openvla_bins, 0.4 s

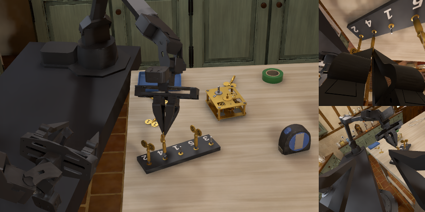R -159 54 1061, 34 -41 84, 93 30 -23, 66. L 12 57 1240, -7 99 -7, 96 5 -29, 1. Camera 804, -4 -84 -54

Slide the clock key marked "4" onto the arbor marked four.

128 128 128 128 128 128 255 130 131 126 145 116 134 0
